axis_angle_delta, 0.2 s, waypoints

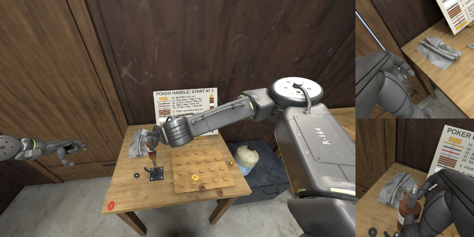R 463 25 248, 4 49 -87, 100 -9 -1, 16, tips 14 19 91, 14 58 92, 5 37 53, -9 36 47, -19 35 43. L 498 322 198, -12 -31 -94, -95 31 2, 38, tips 13 -5 102, 13 -74 103, 5 -37 62, -9 -34 55, -18 -33 50. Base. Camera 138 -16 622, 76 -16 -62, -21 -98 0

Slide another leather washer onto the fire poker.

right position: -0.1 -1.0 0.2; gripper: 2.6; thumb: -0.1 -0.6 0.0; index: -0.1 0.8 0.0; middle: 0.0 0.0 0.5; ring: 0.0 -0.2 0.3; little: 0.1 -0.2 0.3
left position: -3.0 -6.1 -0.4; rotation: 0.15 0.30 -0.94 4.8; gripper: 3.1; thumb: 0.0 -0.8 -0.1; index: 0.0 0.8 -0.1; middle: 0.0 0.0 -0.1; ring: 0.0 0.0 -0.1; little: 0.0 0.0 -0.1
base: 0.0 0.0 0.0
